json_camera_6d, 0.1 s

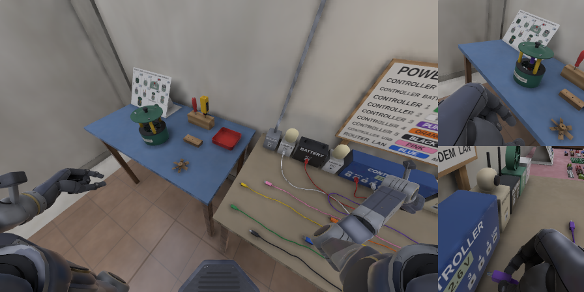R 750 212 628, 30 22 93, 85 38 -36, 1, tips 16 35 124, 16 57 125, 7 45 63, -10 43 56, -22 41 51. L -382 109 467, 56 16 81, 62 56 -54, 9, tips 15 -30 124, 15 -64 126, 7 -44 74, -10 -40 66, -21 -39 59. Base. Head 0 46. Camera 672, 0 -70 -72
{"right": {"position": [0.750, 0.212, 0.628], "rotation": [0.431, -0.899, 0.072, 0.852, 0.380, -0.362], "gripper": 0.001, "thumb": [0.016, 0.035, 0.124], "index": [0.016, 0.057, 0.125], "middle": [0.007, 0.045, 0.063], "ring": [-0.010, 0.043, 0.056], "little": [-0.022, 0.041, 0.051]}, "left": {"position": [-0.382, 0.109, 0.467], "rotation": [0.546, -0.810, -0.216, 0.621, 0.564, -0.545], "gripper": 0.009, "thumb": [0.015, -0.030, 0.124], "index": [0.015, -0.064, 0.126], "middle": [0.007, -0.044, 0.074], "ring": [-0.010, -0.040, 0.066], "little": [-0.021, -0.039, 0.059]}, "base": [0.000, 0.000, 0.000], "head": [-0.001, 0.799]}

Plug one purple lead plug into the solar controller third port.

{"right": {"position": [0.753, 0.217, 0.649], "rotation": [0.456, -0.888, 0.061, 0.831, 0.400, -0.386], "gripper": 0.000, "thumb": [0.018, 0.051, 0.118], "index": [0.019, 0.041, 0.119], "middle": [0.007, 0.045, 0.063], "ring": [-0.010, 0.043, 0.056], "little": [-0.021, 0.041, 0.051]}, "left": {"position": [-0.382, 0.109, 0.467], "rotation": [0.546, -0.810, -0.216, 0.621, 0.564, -0.545], "gripper": 0.009, "thumb": [0.016, -0.030, 0.124], "index": [0.015, -0.064, 0.126], "middle": [0.007, -0.044, 0.074], "ring": [-0.010, -0.040, 0.066], "little": [-0.021, -0.039, 0.059]}, "base": [0.000, 0.000, 0.000], "head": [0.000, 0.799]}
